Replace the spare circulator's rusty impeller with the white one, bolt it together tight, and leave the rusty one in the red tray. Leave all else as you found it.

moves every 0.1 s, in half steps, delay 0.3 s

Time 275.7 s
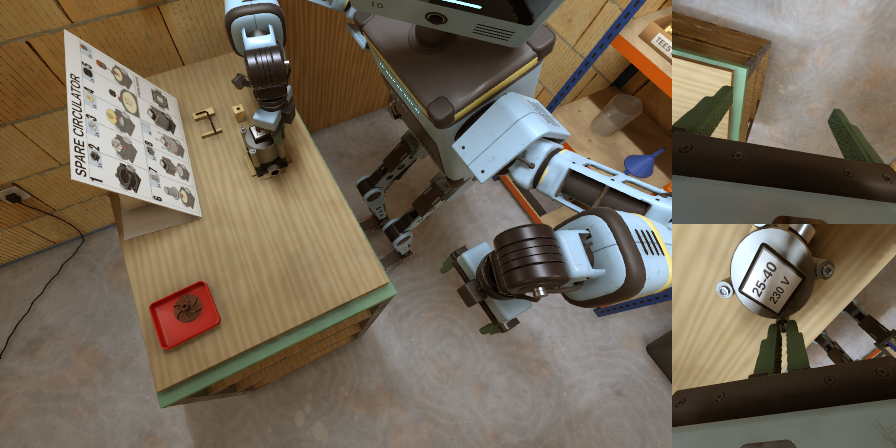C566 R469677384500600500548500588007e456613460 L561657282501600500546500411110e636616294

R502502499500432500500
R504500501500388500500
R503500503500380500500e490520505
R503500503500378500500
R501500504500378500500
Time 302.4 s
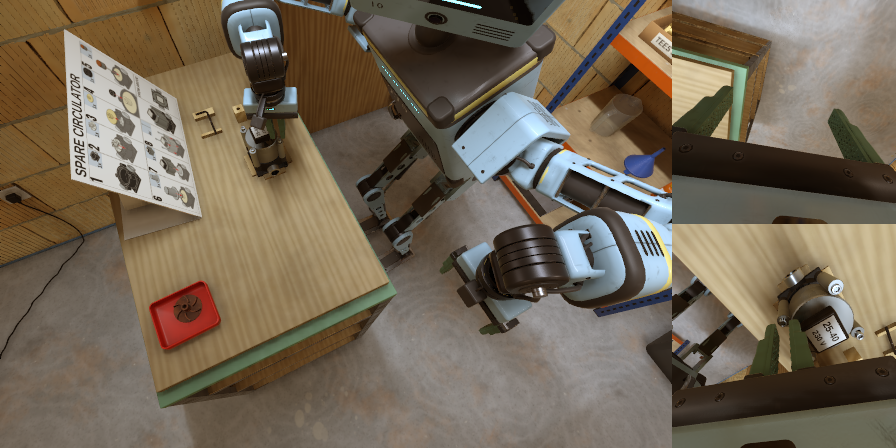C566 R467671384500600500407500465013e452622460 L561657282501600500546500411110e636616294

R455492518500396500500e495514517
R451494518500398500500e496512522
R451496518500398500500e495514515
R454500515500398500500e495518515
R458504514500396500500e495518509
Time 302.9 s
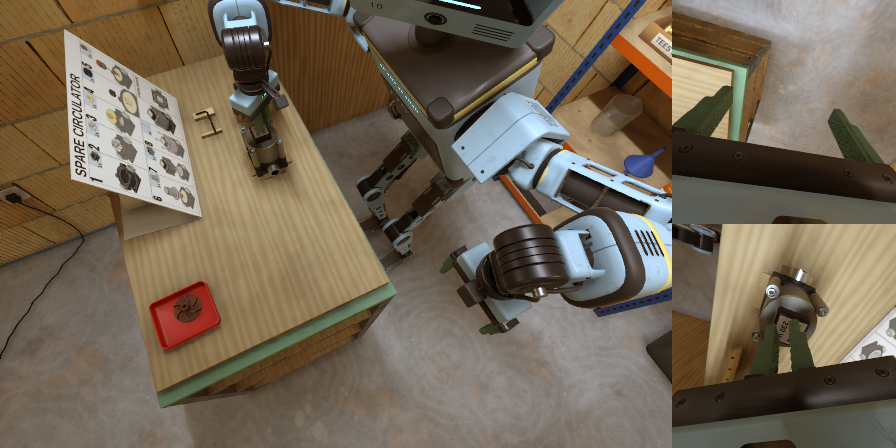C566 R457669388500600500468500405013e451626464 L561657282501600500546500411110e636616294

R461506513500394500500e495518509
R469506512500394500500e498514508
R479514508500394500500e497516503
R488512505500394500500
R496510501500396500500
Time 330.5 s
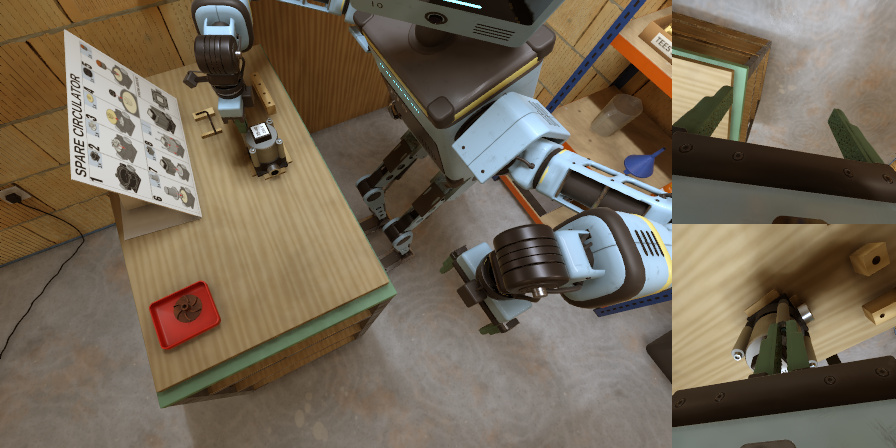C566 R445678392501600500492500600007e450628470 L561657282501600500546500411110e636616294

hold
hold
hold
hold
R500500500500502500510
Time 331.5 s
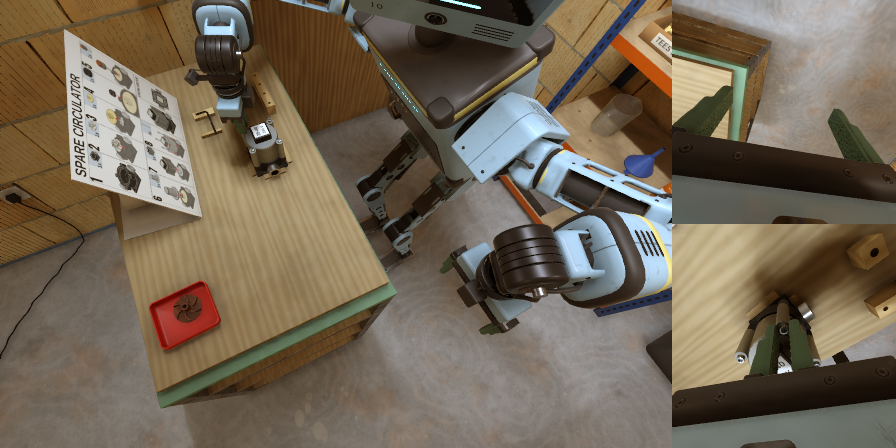C566 R445678393501600500499500600013e451627470 L561657282501600500546500411110e636616294

hold
R500492500
R500482500
R500470500
R499462502500504500500
R489464507495520509500
R476476518491540516500
R457504539488550519500
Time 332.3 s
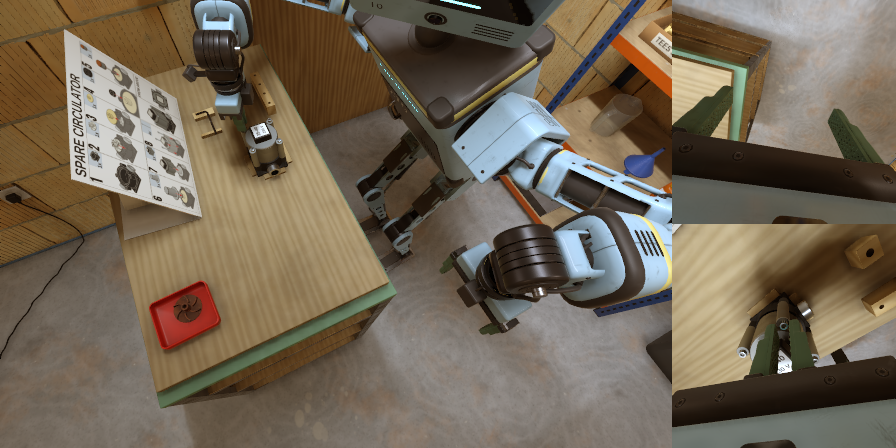C566 R445672393501600500500500600013e451625470 L561657282501600500546500411110e636616294

R441532557484550518500
R435554564482548518500e506530583
R435564564480548517500e510532578
R440568559478548516500
R445568552479548515500
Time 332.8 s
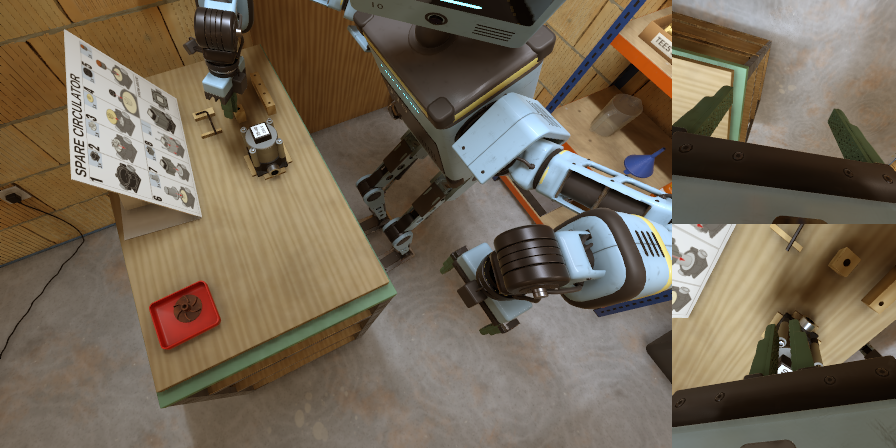C566 R434674402485598492536513592013e453627485 L561657282501600500546500411110e636616294

R454562542477548514500
R464550531473548513500
R475538520471546512500
R484524510471542512500
R493512502481526507500
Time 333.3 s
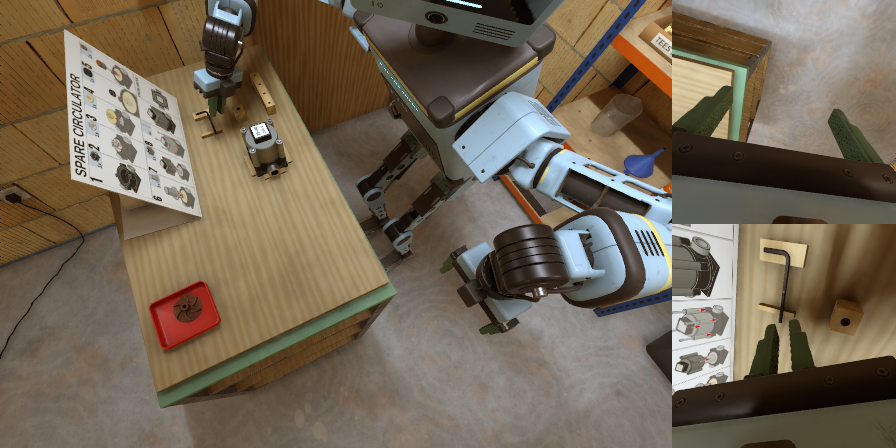C566 R419691416466592483569537563013e456637502 L561657282501600500546500411110e636616294

hold
R500500500
hold
R500500500
R499506498502500501500
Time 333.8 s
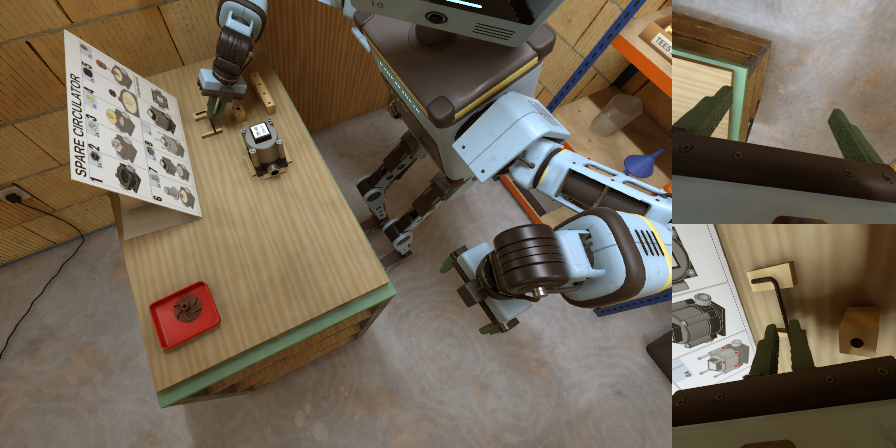C566 R417696418455587478578550537013e457641506 L561657282501600500546500411110e636616294

R495514494
R490526493e495500490
R485532493
R485526493
R491520495
hold
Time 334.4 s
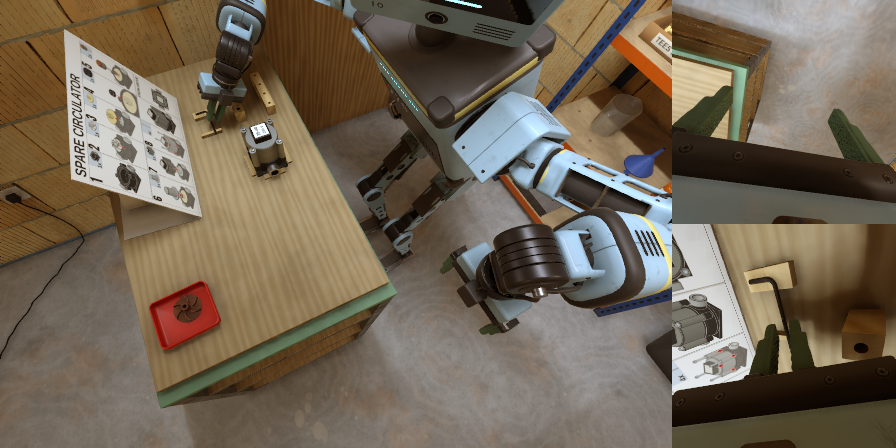C566 R415700416455587478578550538013e456642503 L561657282501600500546500411110e636616294

R498502499
R498502499499498502486
hold
R500500500500500500500
hold
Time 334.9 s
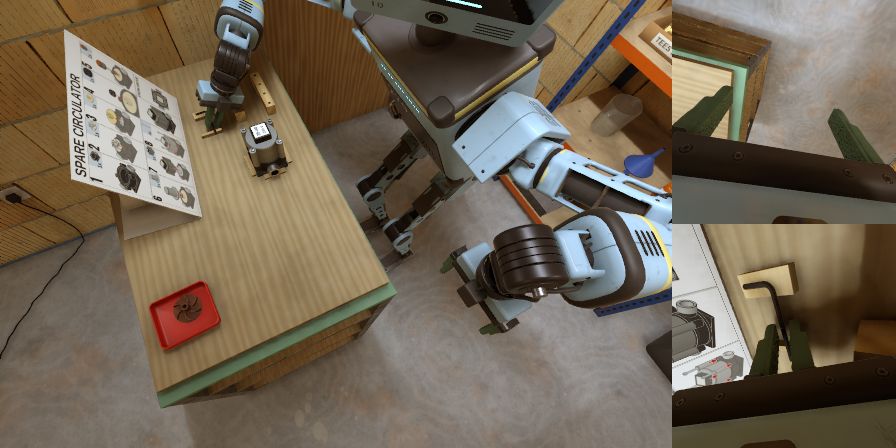C566 R413703416455587478578550538013e456643502 L561657282501600500546500411110e636616294

hold
hold
R500472500
R500442500
R502416501
R502408499e504462501
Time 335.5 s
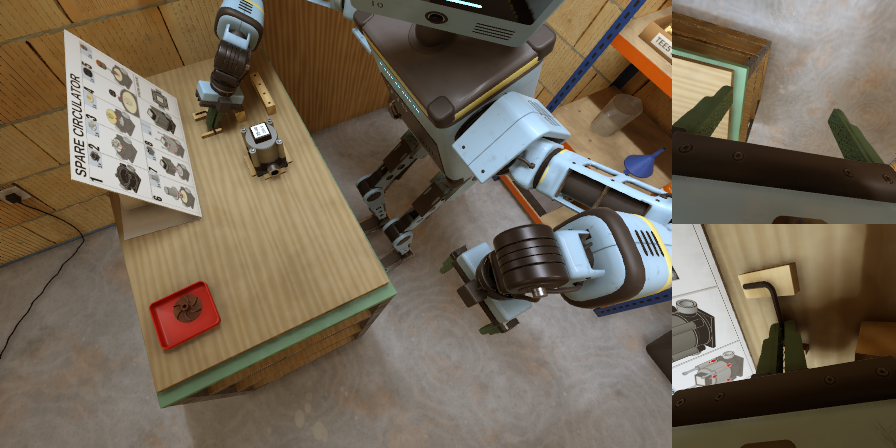C566 R413701416455586478578550538004e456642503 L561657282501600500546500411110e636616294

R505420497504494501500e501466496
R508444494508482500500e504474495
R509466492516452503500e504482501
R511480491525422506500e505490506
R511484491528406511500e504496507
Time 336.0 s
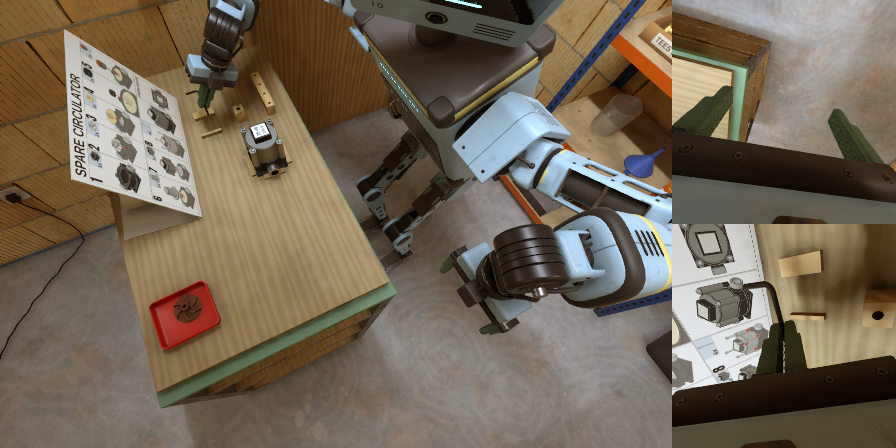C566 R414681415456587478575549544004e457634503 L561657282501600500546500411110e636616294

R513486491528402513500e503498505
R514484489523400515500e503494503
R516488488520400517500
R516486488518400518500
R516484488515402521500
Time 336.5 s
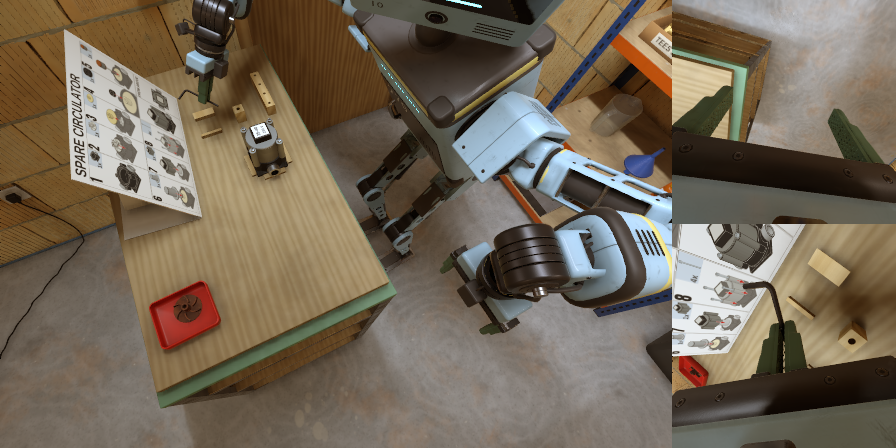C566 R418676412470590468510537593004e458632504 L561657282501600500546500411110e636616294

R516486488510400522500
R516486488508400523500e499502498
R516486488505400525500
R516484488500398529500e494518494
R516486488495398530500e494526494 Le501504498
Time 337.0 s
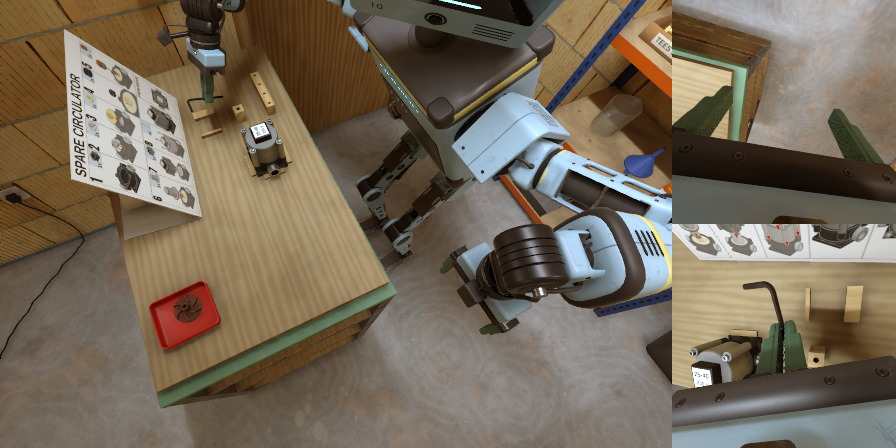C566 R422672409487590459426519565004e457634504 L561657282501600500546500411110e636616294

R517486491493398531500
R516482488490398534500
R518486489485398535500
R518484489480396538500
R518486489478398539500
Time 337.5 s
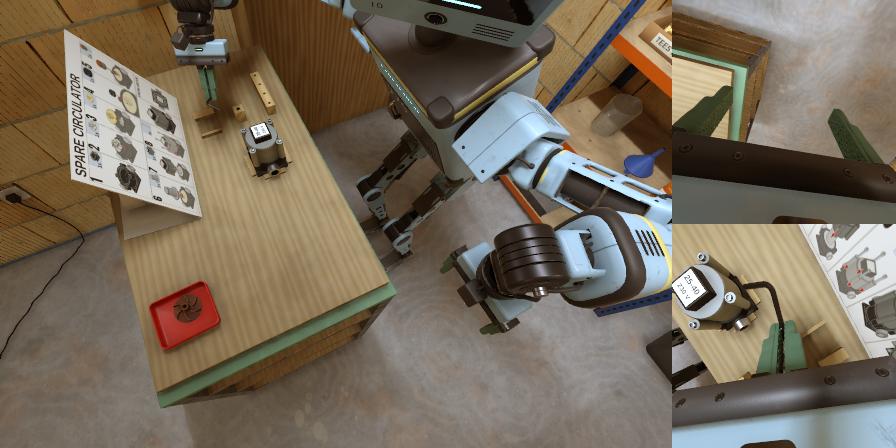C566 R427668406505587451403493477004e456638502 L561657282501600500546500411110e636616294

R518486489473398542500e493514488
R518486489468400543500e495512488
R518488489464402543500e494518486
R519488487459404544500e493522483
R518494489458406544500e493526483
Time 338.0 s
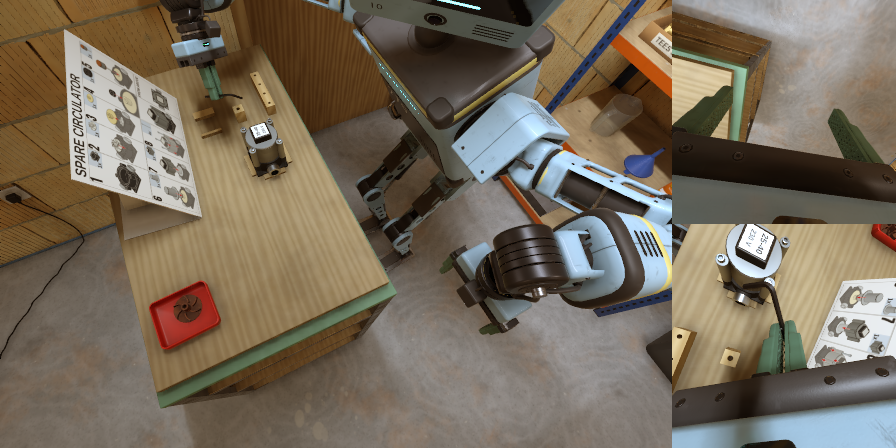C566 R432664403524580445469453417004e454643499 L561657282501600500546500411110e636616294

R518488489453410546500
R521492487451414546500
R526496483461438526500
R537500476477468499500
R550512467493492475500
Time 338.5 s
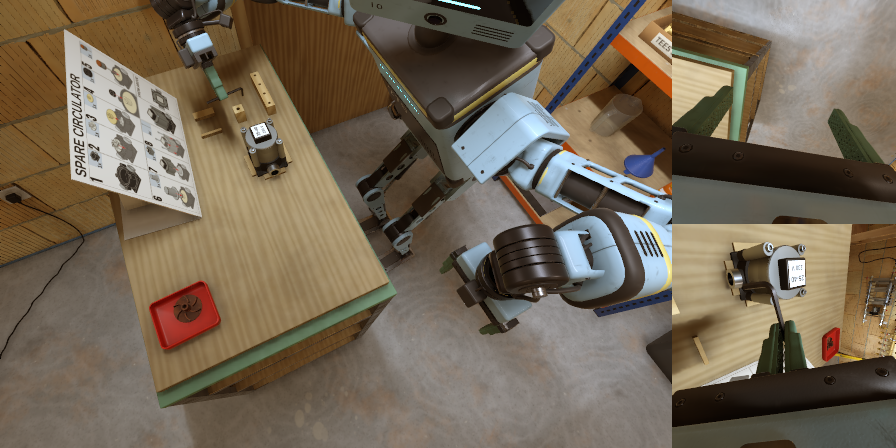C566 R437661400541570442556430455004e452649494 L561657282501600500546500411110e636616294

R561524458502504459500
R556530460506506460500e500528487
R540524472505506468500
R523514486503504482500
hold
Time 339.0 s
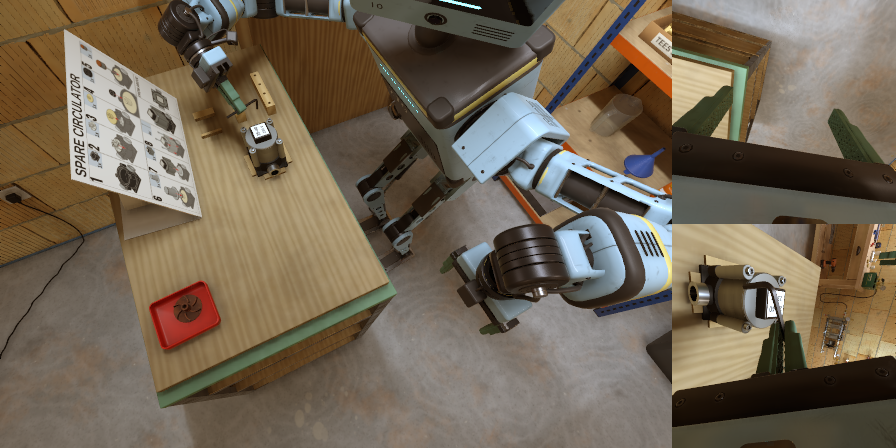C566 R450665391560554441544416468004e451657489 L561657282501600500546500411110e636616294

hold
hold
R498508499
R501516498
R501516498
R500510500
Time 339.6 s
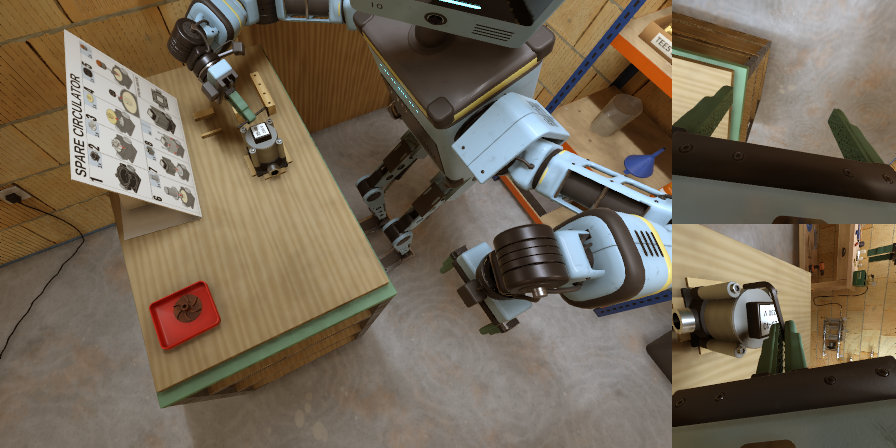C566 R453667390563550441537414466004e452659489 L561657282501600500546500411110e636616294

R500508500
R499508502498504499500
R494504505498516499500
R489502509499530502500
R488500513499538502500
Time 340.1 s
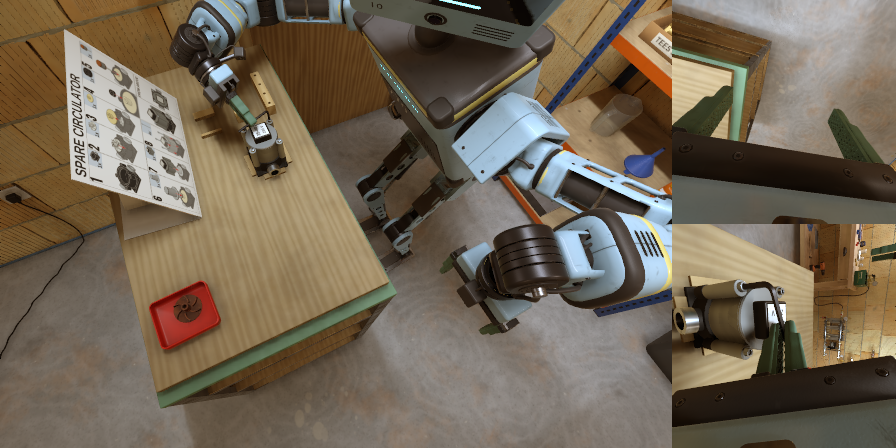C566 R453671389563550441536413466004e452661490 L561657282501600500546500411110e636616294

R488500513500540500500
R489502515502538499500
R489502515502538499500
R490502518502538499500e527476556
R492500519501540498500e528476552
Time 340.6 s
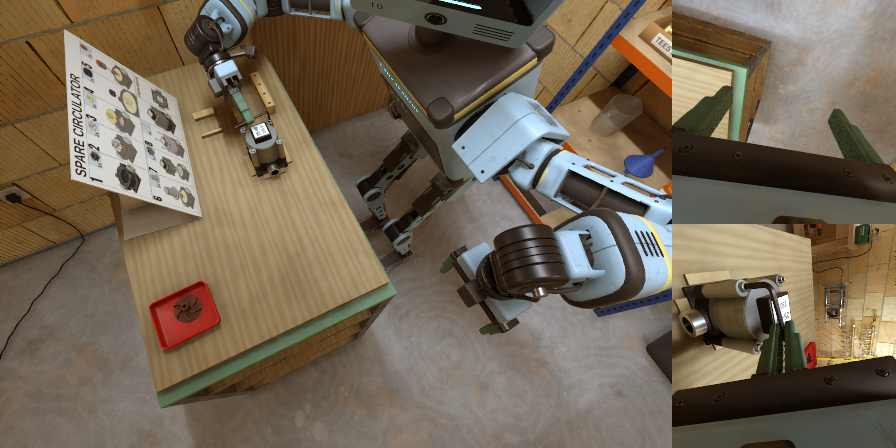C566 R450671392543550424526413458004e457660504 L561657282501600500546500411110e636616294

R494500521501540498500
R496502522502538499500
R496502522503538497500
R497504522503538497500
R499502523503540497500
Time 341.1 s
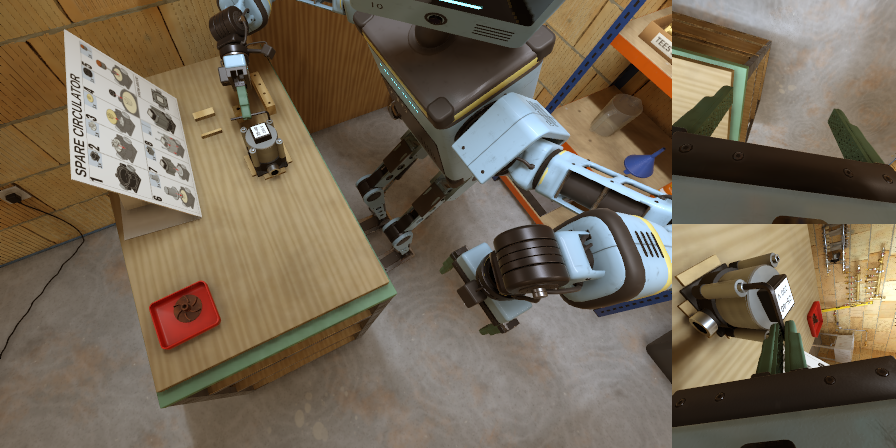C566 R448671396513549414509413452004e464655517 L561657282501600500546500411110e636616294

R501502523503538497500
R503502518501524496500
hold
hold
hold
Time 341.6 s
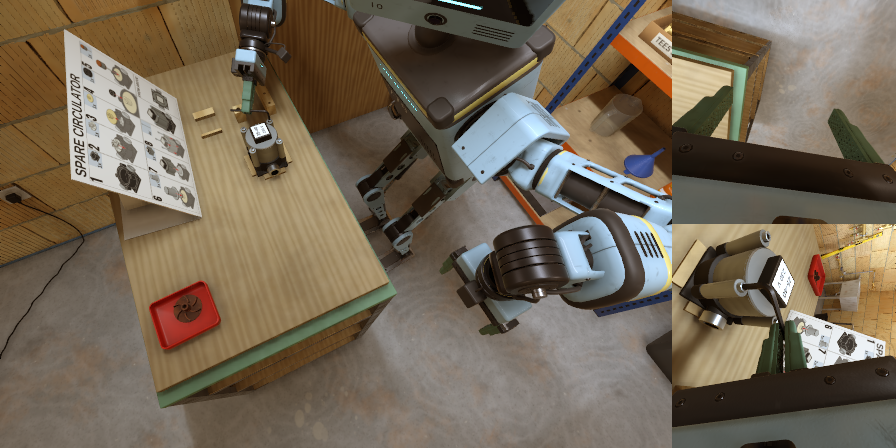C566 R447671400483549415493413451004e469652523 L561657282501600500546500411110e636616294

R503502497502486499500
R503500490502476499500
R502496492501482498500
R503490497501492498500
R502486499
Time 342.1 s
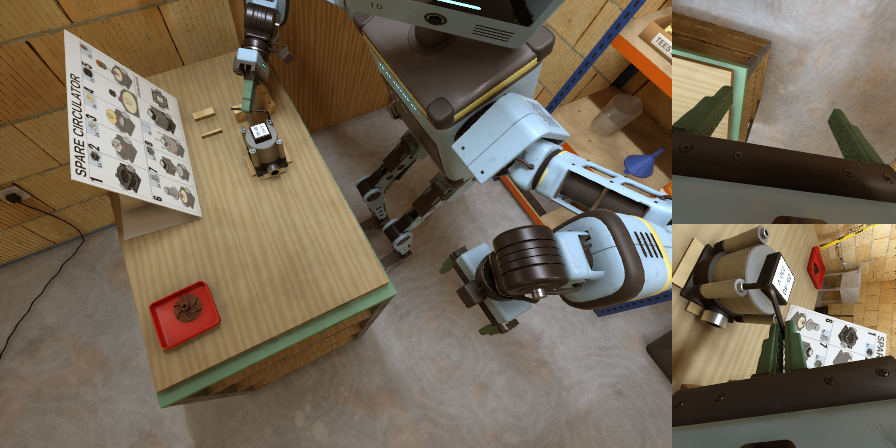C566 R447671399488550414495413451004e468652522 L561657282501600500546500411110e636616294

R502486499
R500492500
hold
hold
R500500500
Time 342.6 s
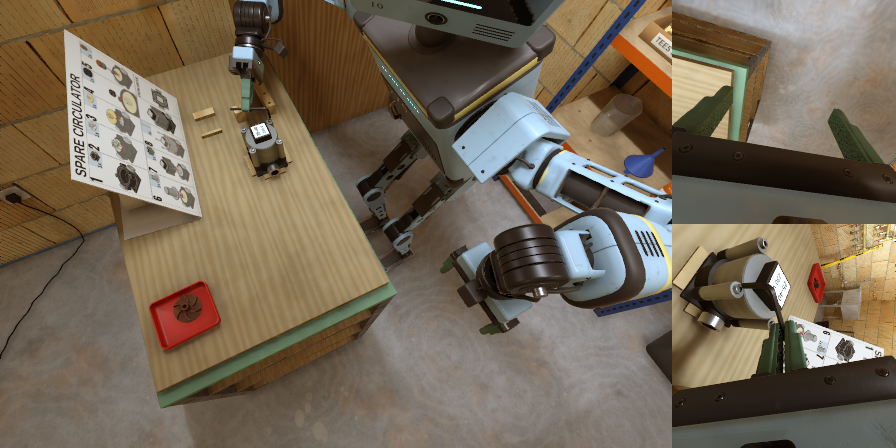C566 R448668399494550414497414450004e467652521 L561657282501600500546500411110e636616294

R499498498500498500500
R498486487502490501500
R497474470502480501500
R492480445504464499500e452500431
R489492426504450499500
R489498417502442501500
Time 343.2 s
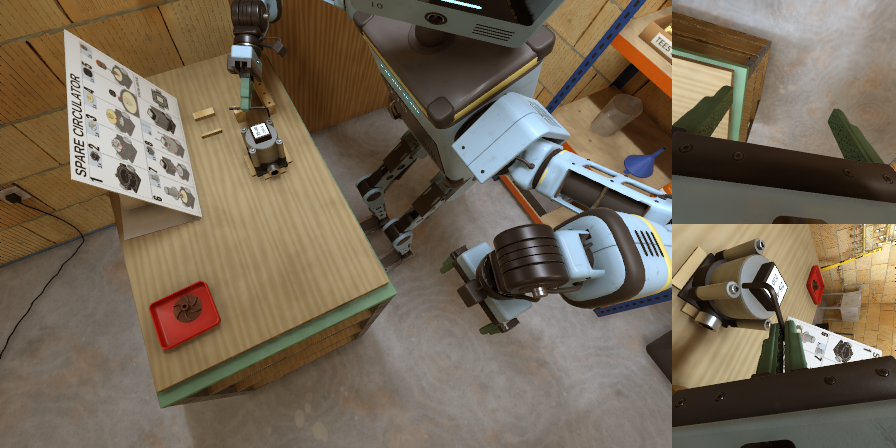C566 R447666397498551414499414449004e464652517 L561657282501600500546500411110e636616294

R489500419500440500500
R488500423498444499500
R488500428496448499500
R492510445494460498500
R495518467496476499500
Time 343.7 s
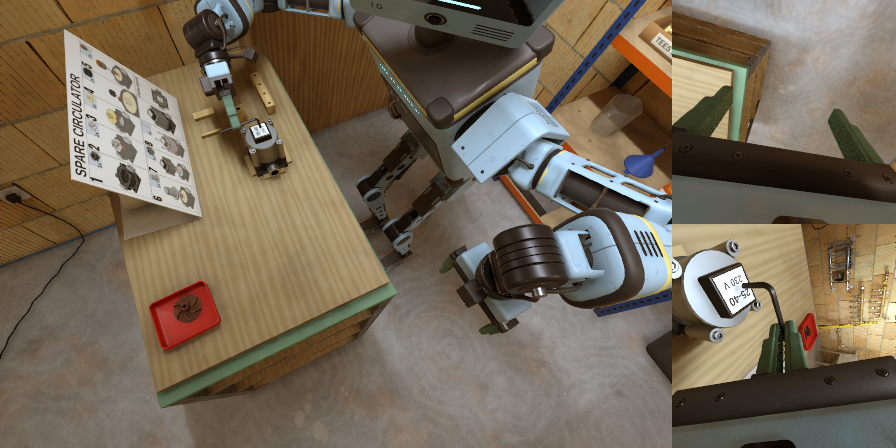C566 R445664377539552424523415453004e450656485 L561657282501600500546500411110e636616294

R495518488498490499500
R499506498
hold
hold
R498510499500510508500
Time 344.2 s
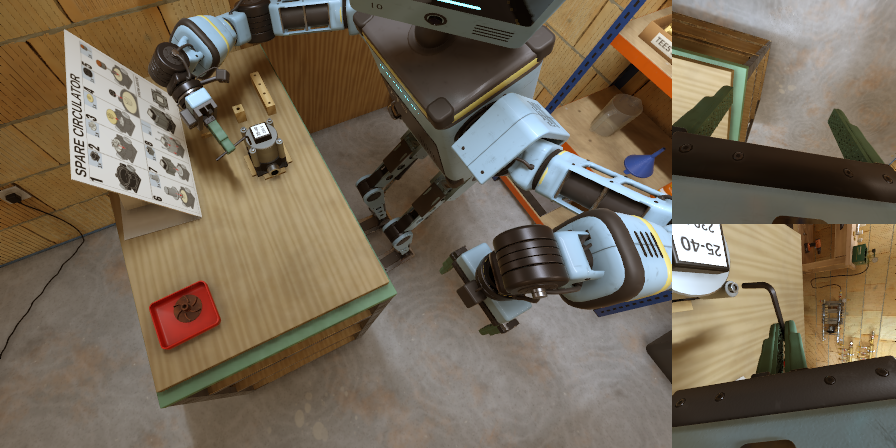C566 R444667367558549435533413463004e449658468 L561657282501600500546500411110e636616294

R498518501499518516500
R499514502500514513500
R499508502
R500508500500502500500
R500508500500504500500
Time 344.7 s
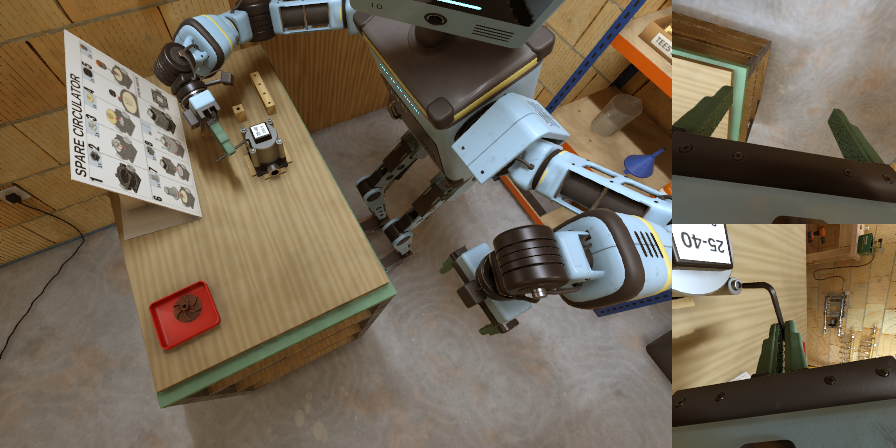C566 R443670367549553431536416461004e449658473 L561657282501600500546500411110e636616294

R494506505500516500500
R491506510500530500500e506494550
R487506515499538502500
R488504517501538502500
R490506518502538501500
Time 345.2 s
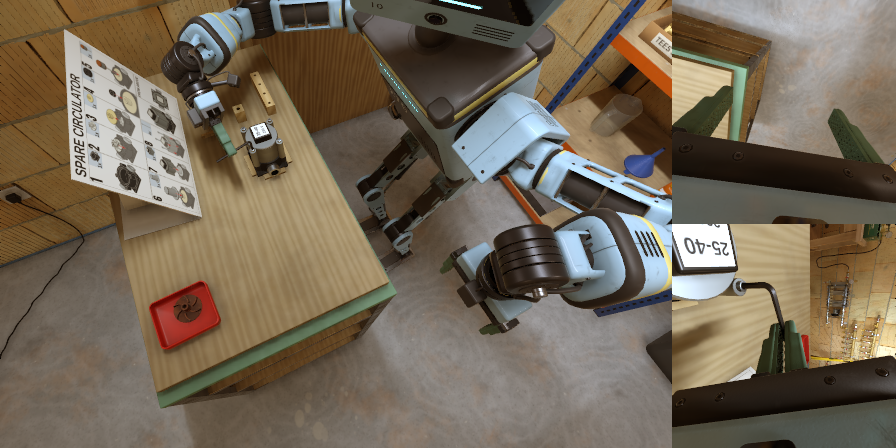C566 R443670367542553427532415457004e450658479 L561657282501600500546500411110e636616294

R491506516502538501500
R492506519502538501500
R494504519502538501500
R494502519502538501500
R496502520502538499500
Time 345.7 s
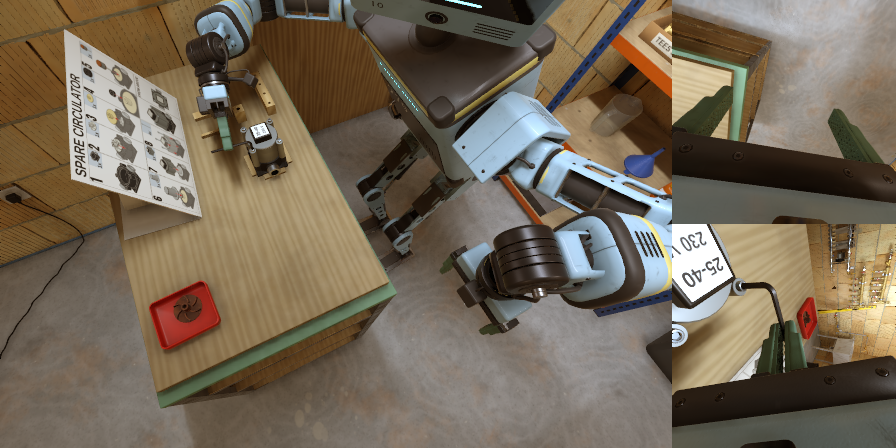C566 R440671371513553416515416449004e452654493 L561657282501600500546500411110e636616294

R496502520502538499500
R499502518502538499500
R501502519501538498500
R501502519501536498500
R500502513501524498500
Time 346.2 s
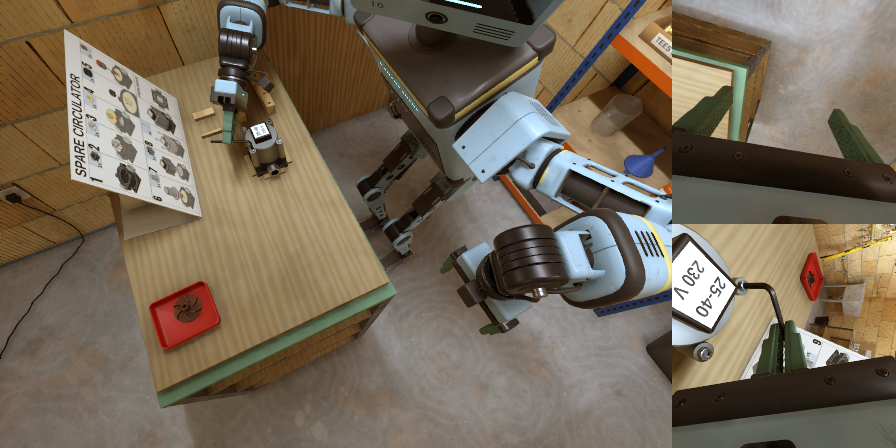C566 R439671376483553417497416446004e454651498 L561657282501600500546500411110e636616294

R500500506
hold
hold
R502500509502514501500
R504500514502526501500e495496490
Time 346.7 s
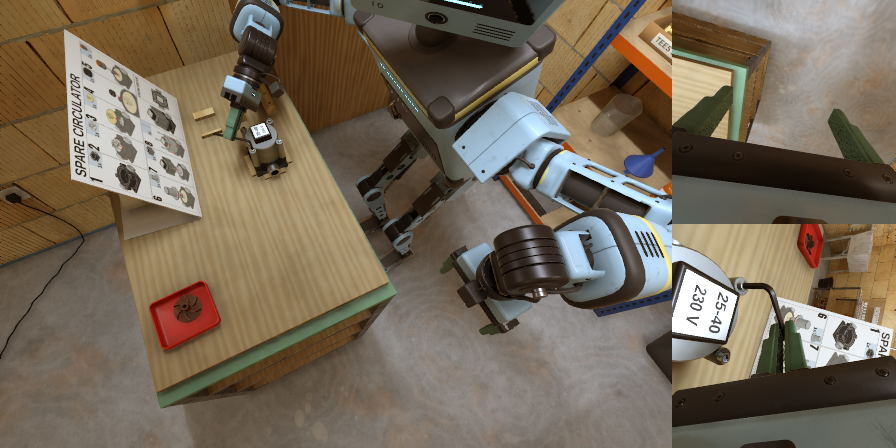C566 R439671378467553422486415448004e454652498 L561657282501600500546500411110e636616294

R504502516501530498500
R506502516501530498500
R506500516501530498500
R506500514501528498500
R505500512501518498500
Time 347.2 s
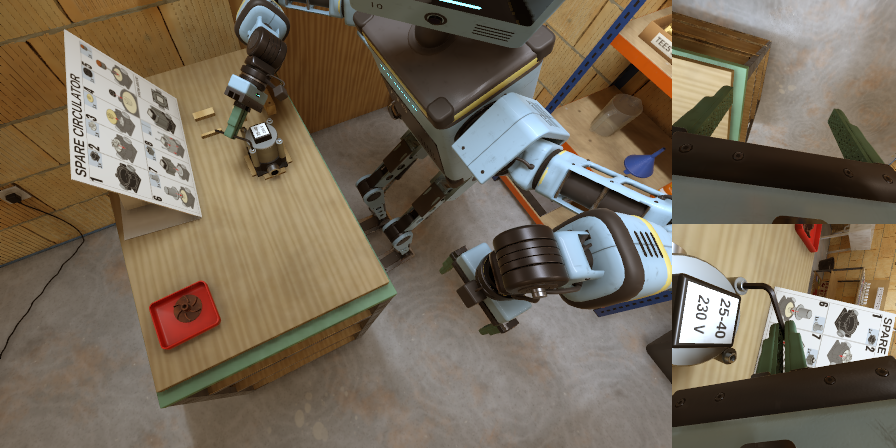C566 R440671381454553429478415451004e453652495 L561657282501600500546500411110e636616294

hold
hold
R499500498501490498500
R495500490501478498500
R497496491501482498500
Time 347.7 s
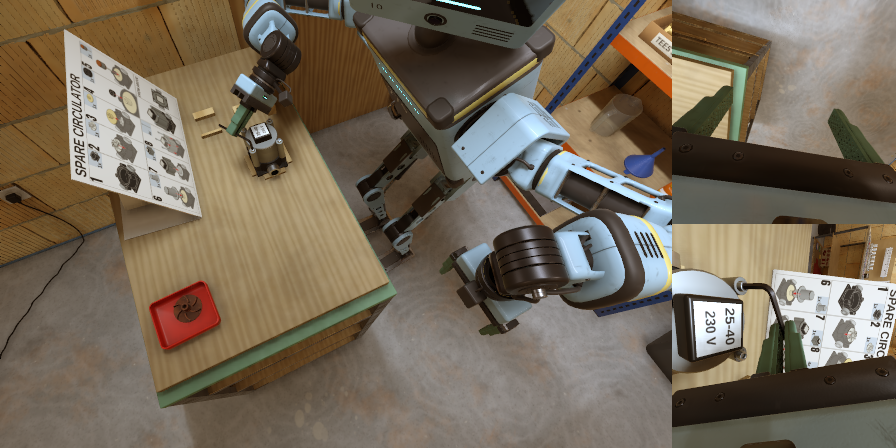C566 R440671382444553436471415455004e452652492 L561657282501600500546500411110e636616294

R497490495
R499486498
R500486500
hold
R500496500
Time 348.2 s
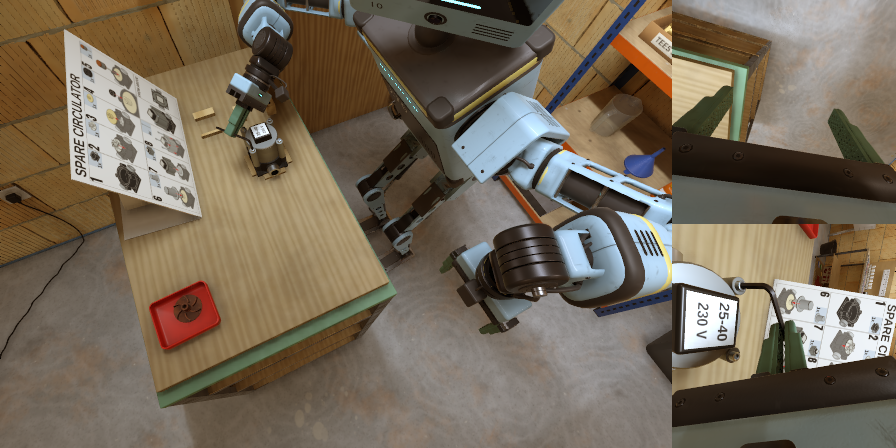C566 R439669381452554431475416452004e452651494 L561657282501600500546500411110e636616294

hold
hold
R505488497502492499500
R512478493505482497500
R520482489511464497500
R529494486514444496500e505476512
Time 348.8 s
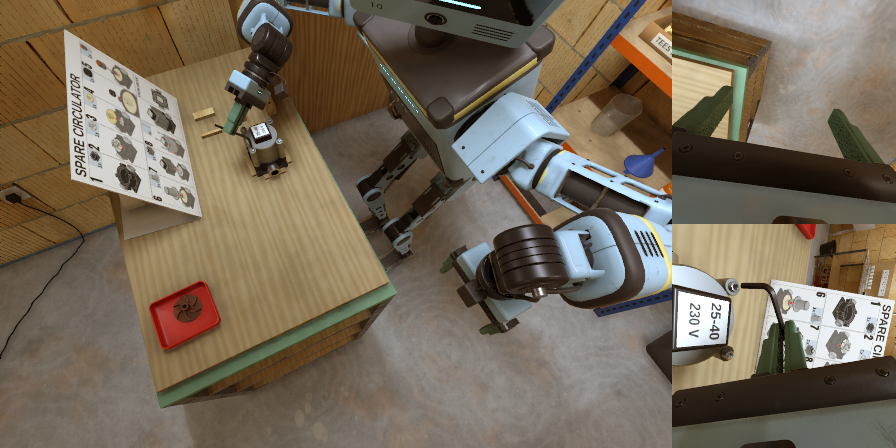C566 R440668381452554431475416452004e452650494 L561657282501600500546500411110e636616294

R532500485512434495500e503482509
R534500485509432497500
R538502484506432495500
R538500484501432496500
R538500486495432496500
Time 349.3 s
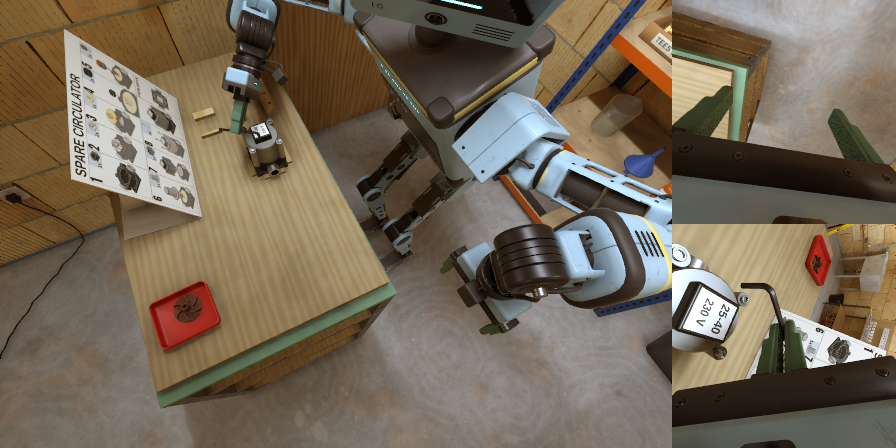C566 R446665378486562423498422437004e453645496 L561657282501600500546500411110e636617294

R538500486493432496500
R536500490489432495500
R534500491487436494500
R525510493487452494500
R516518494491470495500
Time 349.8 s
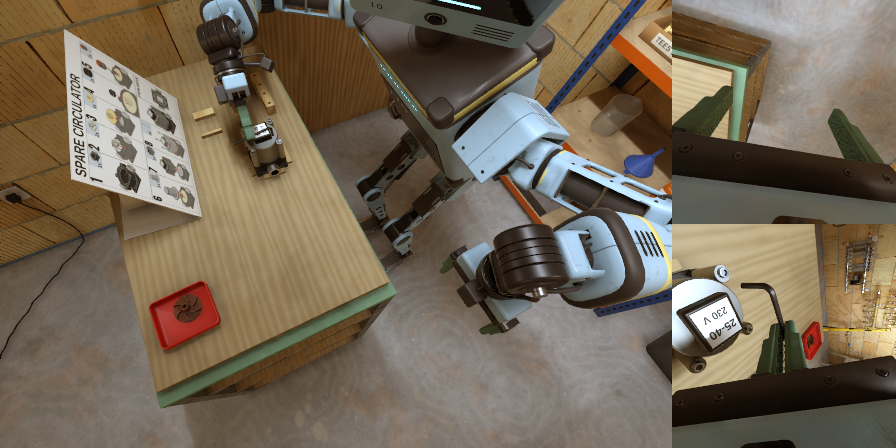C566 R456665374536560429532420449004e450653485 L561657282501600500546500411110e636616294

R509514498
hold
hold
hold
R500508500497504503500
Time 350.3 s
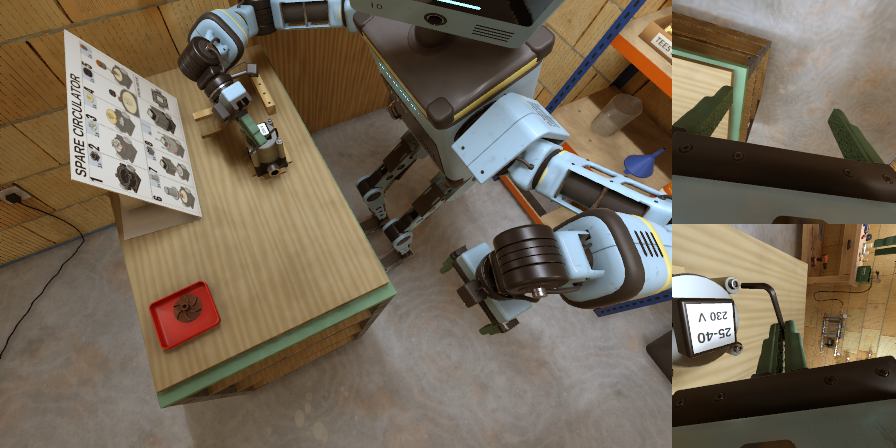C566 R461667373559553439542415467004e450659478 L561657282501600500546500411110e636616294

R502514501496508505500
R501514502497506503500
R499508502
R498508499
R498508499500504500500e502496509
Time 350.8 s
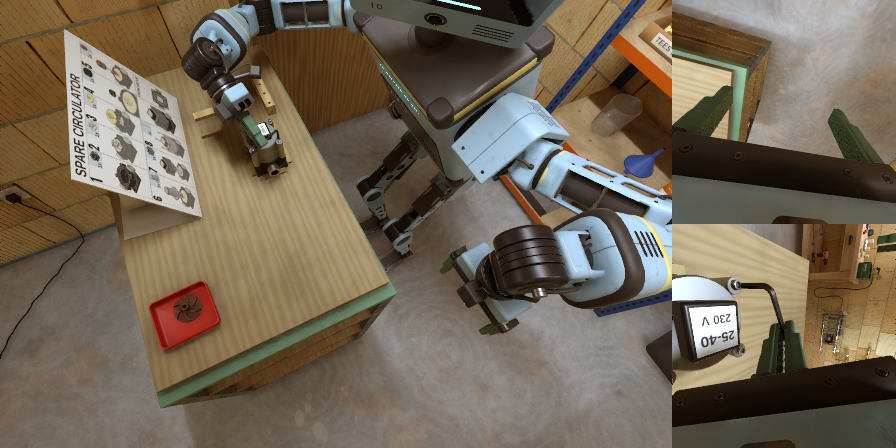C566 R461669373556554436543416467004e450660480 L561657282501600500546500411110e636616294

R494506505500518500500
R489506509499530502500
R486506512501536502500
R487506515502538501500
R487506515502538501500
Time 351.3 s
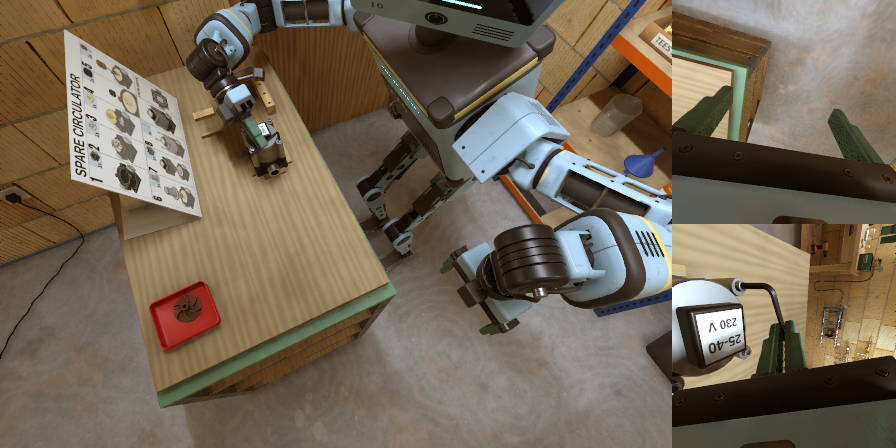C566 R460670373550553431539415464004e451659486 L561657282501600500546500411110e636616294

R489504515501538502500
R491500516499538502500
R490500518500538500500
R492502519502538499500
R495502517502538501500
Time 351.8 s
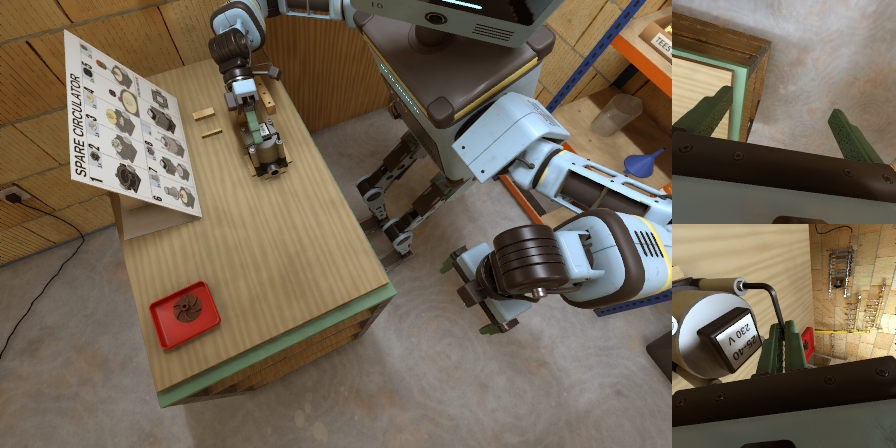C566 R457671377522553418524416452004e454656499 L561657282501600500546500411110e636616294

R495502517502538501500
R497502518502538499500
R499502518502538499500e501494502
R499502518502534499500
R500502513501522498500
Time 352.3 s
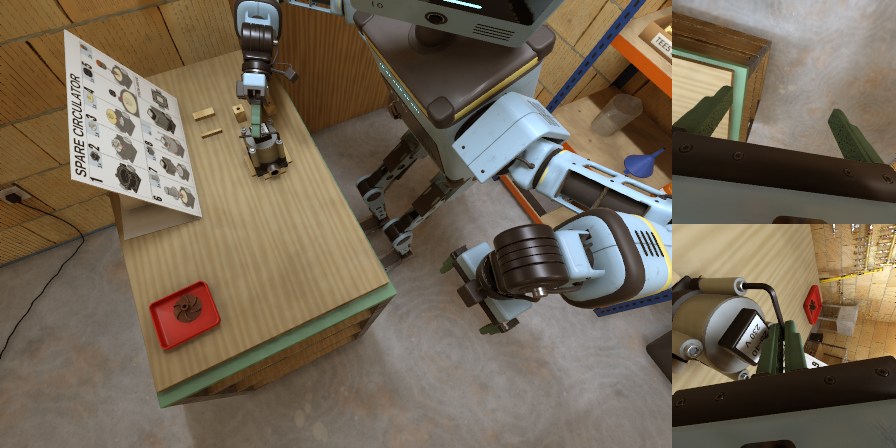C566 R455671381492553416506416447004e457653504 L561657282501600500546500411110e636616294

hold
hold
hold
R500502506502512499500
R501502511502522501500
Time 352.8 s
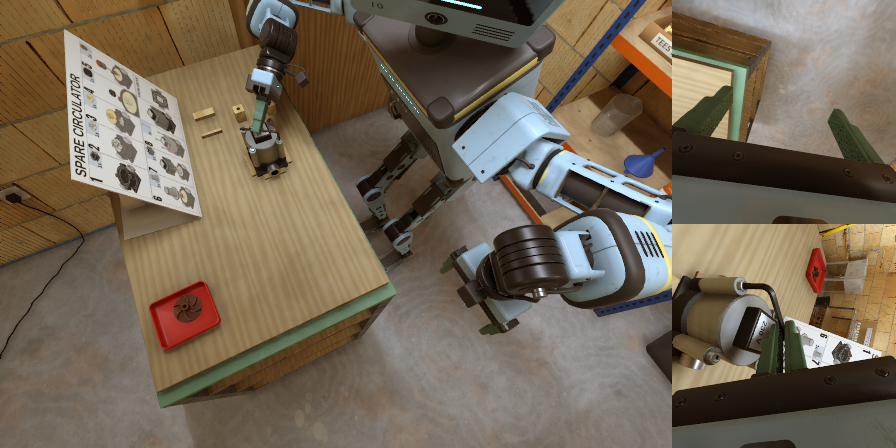C566 R455670384475553419495415447004e457653504 L561657282501600500546500411110e636616294

R502502513502526501500
R502502513502526499500
R504502514501528498500
R504500514501526498500
R503500509501516498500
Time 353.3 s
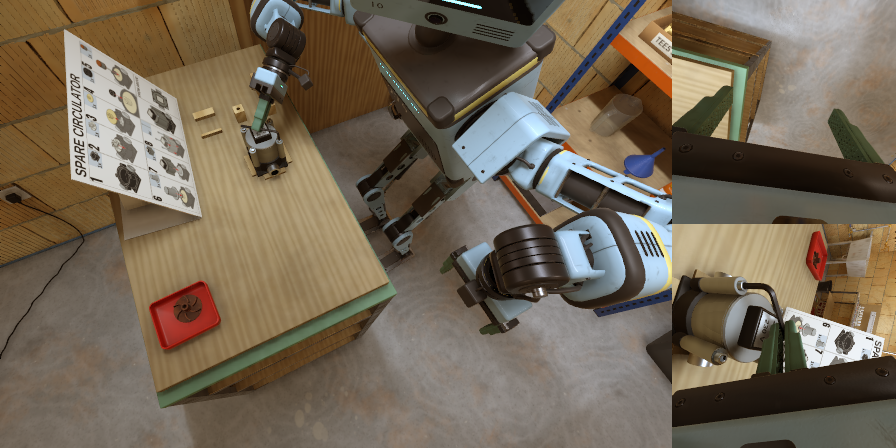C566 R455670386463553424487416448004e455654501 L561657282501600500546500411110e636616294

hold
hold
R500502494501488498500
R498500487501476498500
R497496489500482500500
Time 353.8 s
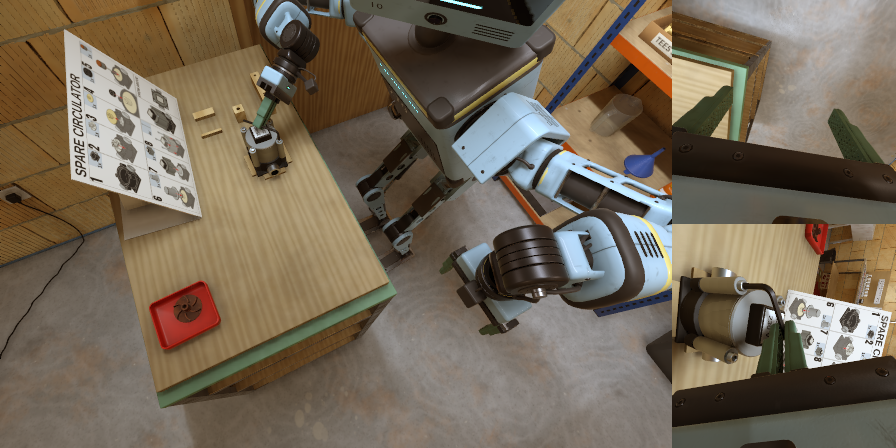C566 R455670388453553430480416450004e454654498 L561657282501600500546500411110e636616294

R500492494
R499486496
R501484498e498484499
hold
R499496502
